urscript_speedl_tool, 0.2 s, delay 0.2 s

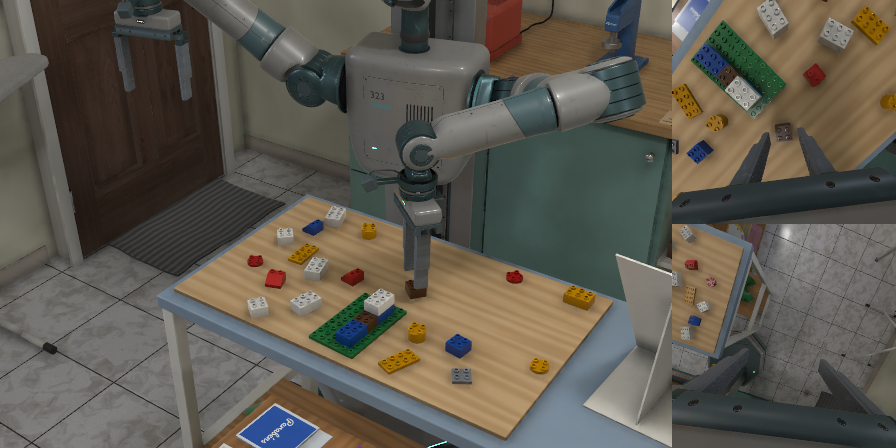R -392 739 1778, 0 100 0, -91 0 41, 128. L 116 954 1395, 0 100 0, -24 0 97, 50. Base. Camera 1009, -2 52 86, 100 3 0

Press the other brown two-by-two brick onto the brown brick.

speedl(in_tool([0.000, 0.000, 0.000, 0.00, 0.00, 0.00]), a=5) # right
rq_move(0) # right
speedl(in_tool([-0.002, 0.002, 0.062, 0.00, 0.00, 0.00]), a=5) # left
rq_move(155) # left
set_base([0.000, 0.000, 0.00])
